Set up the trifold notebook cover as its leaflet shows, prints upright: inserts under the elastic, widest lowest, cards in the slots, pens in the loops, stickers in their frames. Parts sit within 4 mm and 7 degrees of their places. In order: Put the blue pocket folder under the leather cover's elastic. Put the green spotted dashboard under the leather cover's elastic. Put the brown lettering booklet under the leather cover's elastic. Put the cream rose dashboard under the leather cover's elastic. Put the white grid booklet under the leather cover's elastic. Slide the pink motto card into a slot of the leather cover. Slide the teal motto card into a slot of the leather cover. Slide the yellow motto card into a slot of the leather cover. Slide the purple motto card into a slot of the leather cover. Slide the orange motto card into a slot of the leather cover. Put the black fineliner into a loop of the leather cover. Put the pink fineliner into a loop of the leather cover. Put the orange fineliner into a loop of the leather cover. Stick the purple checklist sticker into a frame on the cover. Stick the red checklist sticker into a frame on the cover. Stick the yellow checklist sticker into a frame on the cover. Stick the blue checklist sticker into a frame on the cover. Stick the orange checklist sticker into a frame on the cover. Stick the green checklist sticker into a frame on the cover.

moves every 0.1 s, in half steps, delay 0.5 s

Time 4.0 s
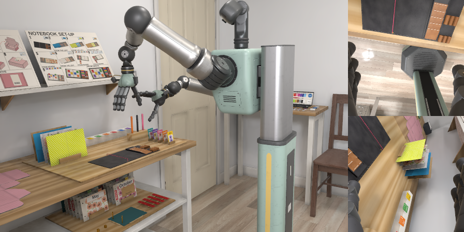C511 R458569693427530439453413513126t500425645i523574647m500574647r477574647e582567749 L446557637499600500555500583126t500576645i523426647m500426647r477426647e469469567

R529504570458538493500e550556440
R538512578458540493500e554552438
R547520586460542492500e558546436
R558528592463542491500e559540435
R568534593463542491500e561534436
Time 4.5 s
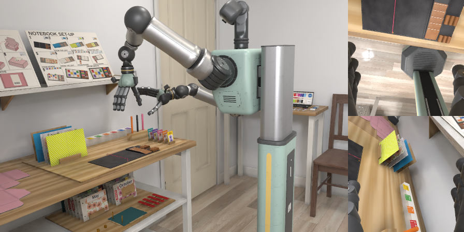C511 R460564703411513457461430560126t500425645i523574647m500574647r477574647e593586735 L446557637499600500555500583126t500576645i523426647m500426647r477426647e469469567

R575540591465542491500e561526436
R583546590467544490500e561520436
R591550587469544489500e559514438
R598550582472542489500e558508439
R605548578472542489500e555502439
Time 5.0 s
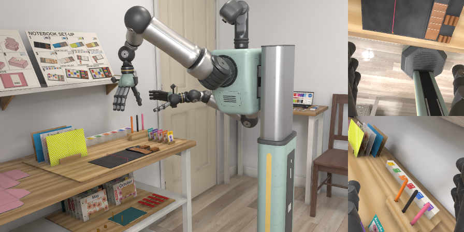C511 R474570728401511490487461591126t500425645i523574647m500574647r477574647e610598718 L446557637499600500555500583126t500576645i523426647m500426647r477426647e469469567

R607548569477540490500e553498442
R612546563479540490500e553496445
R612540554482538490500e550492448
R611536546482536490500e545488451
R609532542485534490500
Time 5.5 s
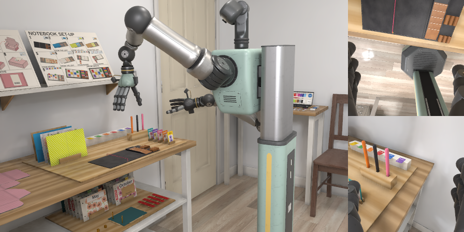C511 R499584752406523525523489597126t500425645i523574647m500574647r477574647e627601701 L446557637499600500555500583126t500576645i523426647m500426647r477426647e469469567

R607528535488532490500
R604524529489532491500
R597516526491530492500
R591514520492526493500
R582510515494522492500e531482474
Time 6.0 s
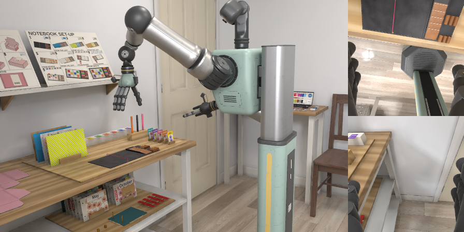C511 R530596768422538550555501584126t500425645i523574647m500574647r477574647e642598686 L446557637499600500555500583126t500576645i523426647m500426647r477426647e469469567

R577508511495522493500e528480477
R566504509497520495500
R556502506497516495500
R546500505498512496500
R537500503498510496500
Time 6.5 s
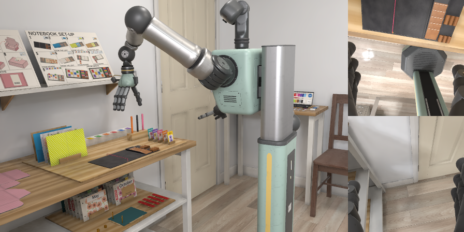C511 R557601775441548564574503567126t500425645i523574647m500574647r477574647e651593676 L446557637499600500555500583126t500576645i523426647m500426647r477426647e469469567

R528498501500508497500
R518498500
R508498499500502500500
hold
hold
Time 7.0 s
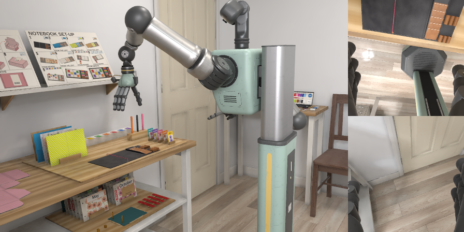C511 R571602777452553571583501556126t500425645i523574647m500574647r477574647e656589671 L446557637499600500555500583126t500576645i523426647m500426647r477426647e469469567

hold
hold
hold
R503498497
hold
hold
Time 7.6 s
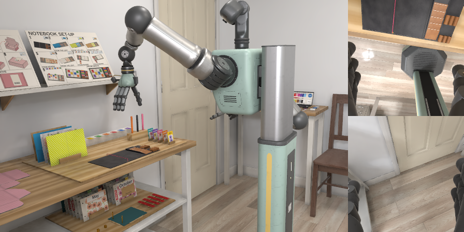C511 R574602777454553572584500554126t500425645i523574647m500574647r477574647e656589670 L446557637499600500555500583126t500576645i523426647m500426647r477426647e469469567

hold
Ri500502499r500502499
Ri500511495r500511495
Ri500517491r500517491
Ri500522487r500522487
Ri500514491r500515491
Ri500512492r500512492
Ri500508494r500507494
hold
Rr500504497
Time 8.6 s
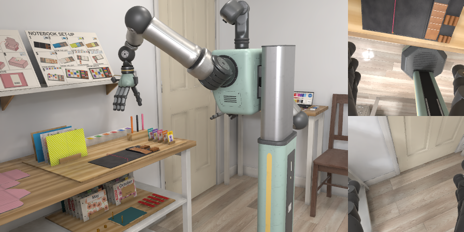C511 R574602777454553572584500554126t500425645i523586641m500574647r477586641e656589670 L446557637499600500555500583126t500576645i523426647m500426647r477426647e469469567

Rr500503498 L503500500
Rr500503497 L503502503501498498500
L506508508504498495500
L511514515508496494500
Rr500503497 L517520520512494489500
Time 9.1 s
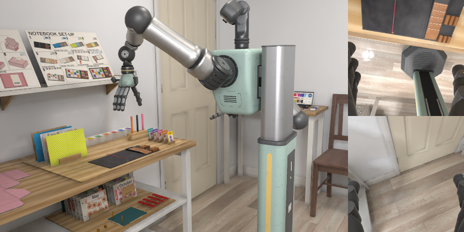C511 R574602777454553572584500554126t500424645i523602629m500574647r477599632e656589670 L446557637499600500555500583126t500576645i523426647m500426647r477426647e469469567

L520526525513492485500
L523530531516488482500
L527532536518486479500
L531530540518484476500
L534530543521482473500
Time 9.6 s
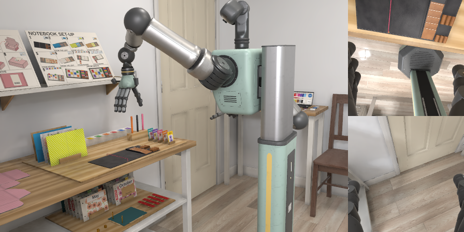C511 R574602777454553572584500554126t500424645i523603629m500574647r477600632e656589670 L448559640503600504553495585126t500576645i523426647m500426647r477426647e467473566

L536528544523480470500e481552479
L534526543523476464500
L533522542523472461500
L530516539524470460500
L525510535524470457500
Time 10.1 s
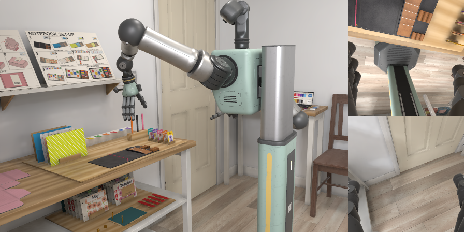C511 R574602777454553572584500554126t500424645i523603629m500574647r477600632e656589670 L455568651521596521539472588126t500576645i523426647m500426647r477426647e461484563

L518504529521468455500
L509500521521466452500
L500496513521464452500
L490496502519464453500
L481494489518464452500
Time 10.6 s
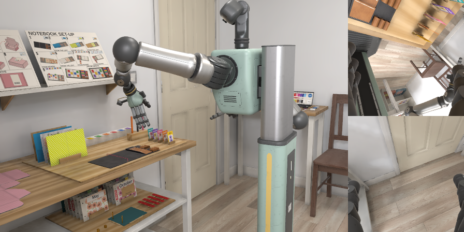C511 R574602777454553571584500554126t500424645i523603629m500574647r477600631e656589670 L464574663542577548503446584126t500576645i523426647m500426647r477426647e457502555

L473494476518464452500
L466496466517466453500
L461500453515466455500
L459502441513468458500
L458504429513470461500
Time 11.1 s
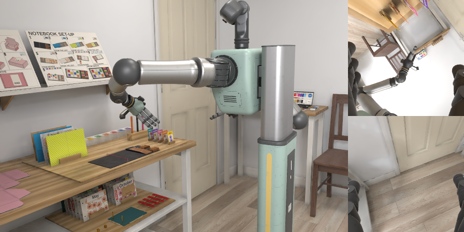C511 R574602777454553572584500554126t500424645i523603629m500574647r477600631e656589670 L463573667549544575452443566126t500576645i523426647m500426647r477426647e461520542

L460504421512470465500
L463506415509472468500
L466504407508474470500
L472500404508478472500
L479498408507480477500
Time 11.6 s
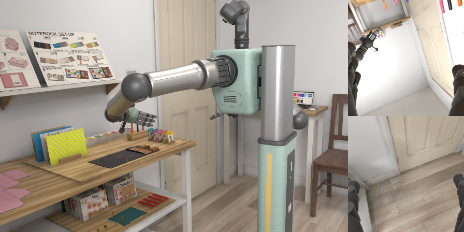C511 R574602777454553572584500554126t500424645i523603629m500574647r477600631e656589670 L452573655535514593414465537126t500576645i523426647m500426647r477426647e471529526

L484494409504482480500
L491490413504486483500
Re499500502 L495488414503488484500e531466477
L500484423500490487500e523460483
L503480423500492487500e522456487
